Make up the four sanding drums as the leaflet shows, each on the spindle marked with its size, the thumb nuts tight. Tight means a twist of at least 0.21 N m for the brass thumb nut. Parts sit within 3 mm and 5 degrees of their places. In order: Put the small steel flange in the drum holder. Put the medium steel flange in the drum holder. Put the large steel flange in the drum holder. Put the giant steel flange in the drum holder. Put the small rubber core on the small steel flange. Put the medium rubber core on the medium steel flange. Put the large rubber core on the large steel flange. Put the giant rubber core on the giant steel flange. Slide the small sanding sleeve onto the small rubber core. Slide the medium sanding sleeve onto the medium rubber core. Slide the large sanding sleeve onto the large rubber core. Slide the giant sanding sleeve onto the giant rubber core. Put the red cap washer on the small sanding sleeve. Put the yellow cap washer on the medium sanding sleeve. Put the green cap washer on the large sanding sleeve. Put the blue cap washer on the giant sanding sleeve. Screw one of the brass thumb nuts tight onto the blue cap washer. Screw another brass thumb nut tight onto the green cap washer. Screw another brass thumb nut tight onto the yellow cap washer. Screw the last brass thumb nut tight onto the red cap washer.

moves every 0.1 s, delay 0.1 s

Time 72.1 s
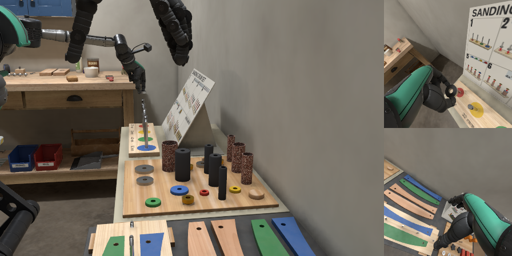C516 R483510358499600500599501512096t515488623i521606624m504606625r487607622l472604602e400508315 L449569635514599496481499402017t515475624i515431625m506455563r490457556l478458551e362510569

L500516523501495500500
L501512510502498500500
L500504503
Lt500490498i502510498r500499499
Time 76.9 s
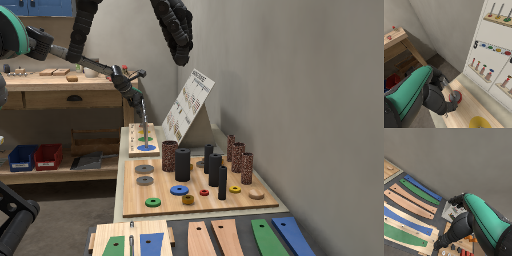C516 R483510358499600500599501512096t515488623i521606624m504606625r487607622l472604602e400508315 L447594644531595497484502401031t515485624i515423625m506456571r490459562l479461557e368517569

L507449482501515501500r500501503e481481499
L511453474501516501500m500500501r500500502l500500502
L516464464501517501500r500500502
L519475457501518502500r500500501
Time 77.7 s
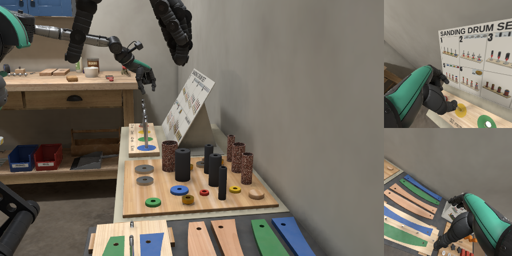C516 R483510357499600500599501512096t515488623i521606624m504606625r487607622l472604602e400509315 L457566621524596490445505417030t515484624i515423625m506456574r490460566l478461560e356506568

L522510453501519501500
L521510454501519501500
L521510454501520501500
L520509454501520501500
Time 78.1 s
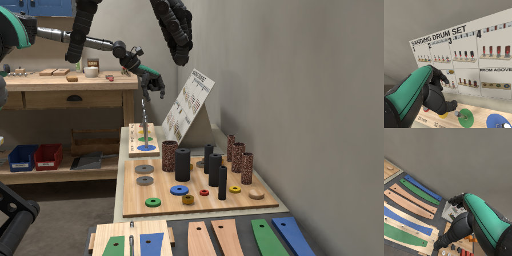C516 R483510358499600500599501512096t515488623i521606624m504606625r487607622l472604602e400509315 L467570599519597485422505437030t515484624i515423625m506456574r490460566l478461560e358507568

L521509454501519501500
L521509455502519501500
L522510455502519502500
L522510454501519502500
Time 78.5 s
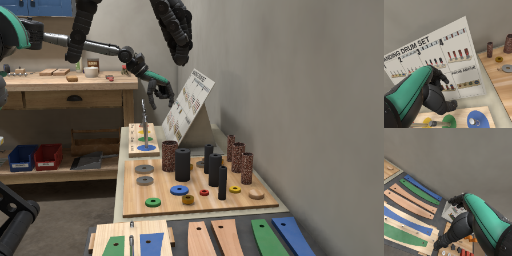C516 R483510358499600500599501512096t515488623i521606624m504606625r487607622l472604602e400509315 L476574580513598483408505461030t515484624i515423625m506456574r490460566l478461560e364512569

L524509453501519501500
L526509453502519501500
L528510454502519501500e534522495
L530510454502518501500e538522492
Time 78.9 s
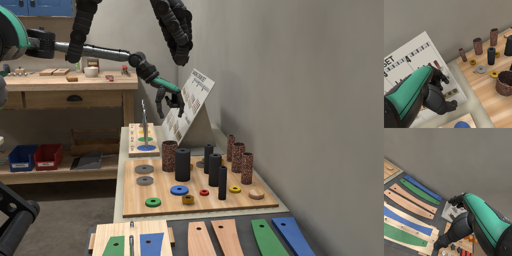C516 R483510358499600500599501512096t515488623i521606624m504606625r487607622l472604602e400509315 L485579561506598483401503487030t515484624i515423625m506456574r490460566l478461560e374520569

L533509456501518501500e540520489
L536511459501517501500
L539515464502516500500
L538523469502515501500
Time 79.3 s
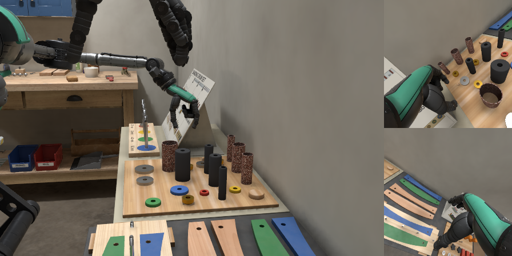C516 R483510358499600500599501512096t515488623i521606624m504606625r487607622l472604602e400509315 L498583543500599484401502513030t515484624i515423625m506456574r490460566l478461560e391529565

L530533477502513501500
L520540486501511500500
L509540494501508499500
L503532499
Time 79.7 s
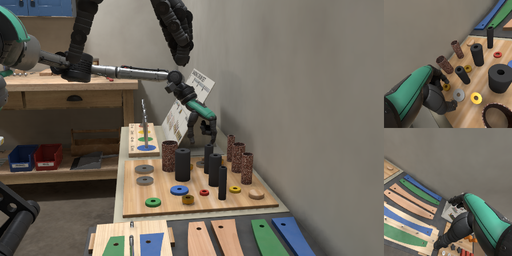C516 R483510357499600500599501512096t515488623i521606624m504606625r487607622l472604602e400509315 L510596532495599486405500532030t515484624i515423625m506456574r490460566l478461560e408538554

L500518501
L500507501500500500500
L500500501
hold
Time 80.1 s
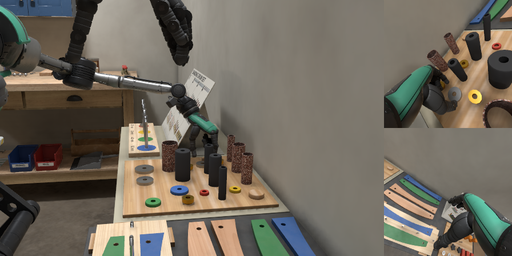C516 R483510358499600500599501512096t515488623i521606624m504606625r487607622l472604602e400509315 L511605532495599487406500535030t515484624i515423625m506456574r490460566l478461560e410541551

hold
hold
L499506500
L498513500
L498515500
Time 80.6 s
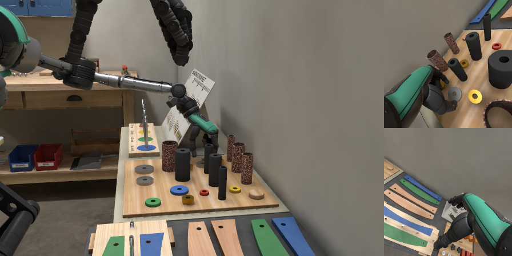C516 R483510358499600500599501512096t515488623i521606624m504606625r487607622l472604602e400509315 L511605532495599487406500535030t515484624i515423625m506456574r490460566l478461560e410542551

L499512500t500497500i500503500
L500507500t500495500i500505500
L500504500t500495500i500505500
Lt500495500i500505500
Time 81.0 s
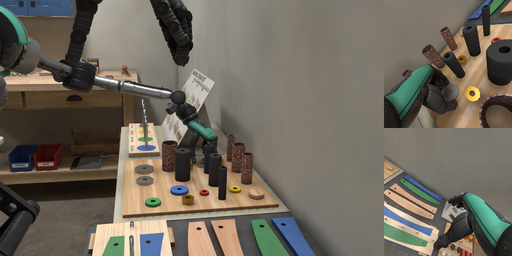C516 R483510358499600500599501512096t515488623i521606624m504606625r487607622l472604602e400509315 L511611532495599487406500535026t515482624i515425625m506456574r490460566l478461560e410544550

L500502500t501500500i500501500
Lt501496499i501505499m500500499r500500499l501499499
Lt501491498i501509498m500500497r500500497l501499498
Lt501487498i501512498l501500497
Lm500500497r500500497l501500497
Li501511498m500500497r500500497
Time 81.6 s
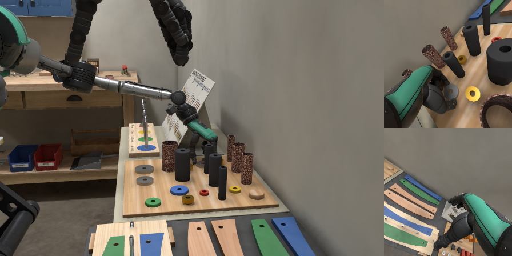C516 R483510357499600500599501512096t515488623i521606624m504606625r487607622l472604602e400509315 L511611532495599487406500535023t515481624i515428625m506456572r490459564l479461558e410544549

L500501500t501487498m500500497r500500497l500500498
L500500500m500500497r500500497l500500498
L500498500
L499494500i502512498m500500497r500499497l500499498
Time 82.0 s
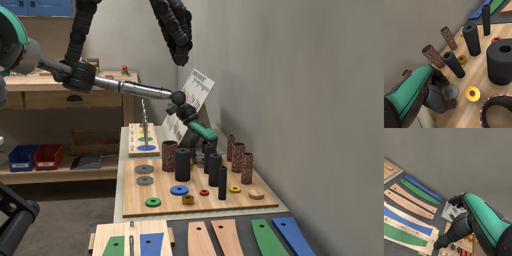C516 R483510357499600500599501512096t515488623i521606624m504606625r487607622l472604602e400509315 L511611532495599487406500535022t515480624i515428625m506456568r490460560l479461555e410544549

L499487500t500492499i501508499m500500497l500499498
L499479501500499500500t500495499i501505499
L497467502500496500500m500499499r499499499l500499499
L493457505500492500500t500493499i500507499r499499500l500499500e486479519
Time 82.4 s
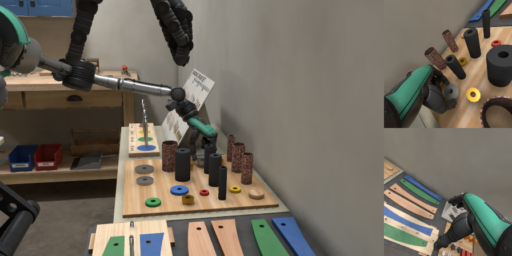C516 R483510358499600500599501512096t515488623i521606624m504606625r487607622l472604602e400509315 L510607532495599487406500535023t515480624i515428625m506456565r490459558l479460553e409542551

L483455513500489500500t500492499i500508499
L472459521500486500500t501490498i501509498m500500499r500499499
L463470530499484500500t501489498i502511498l500500499
L459481536499483500500t501488498i502512498
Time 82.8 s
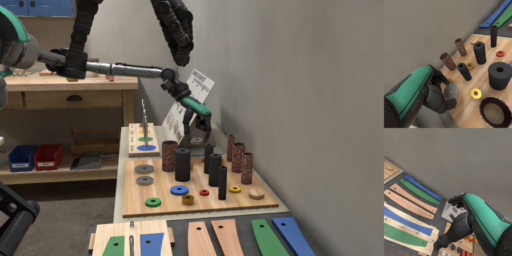C516 R483510357499600500599501512096t515488623i521606624m504606625r487607622l472604602e400509315 L504589537497599487402500521023t515480624i515428625m506455565r490458558l478459552e399534560

L460488542499482501500m500499499r500499499
L463489545499482501500t501488498l500499499
L466489547499481501500i501512497
L468489548500480500500
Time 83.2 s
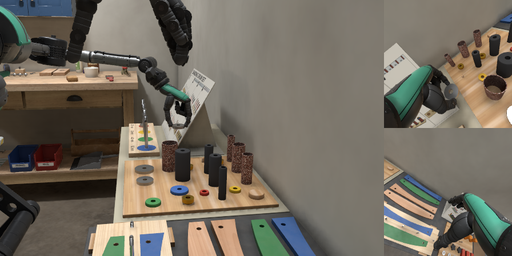C516 R483510358499600500599501512096t515488623i521606624m504606625r487607622l472604602e400509315 L489582553501599486400500496023t515480624i515428626m506455563r490457556l478459551e380524568

L470489549500480500500
L471489549500480501500
L472489550500480501500
L473488551500481500500
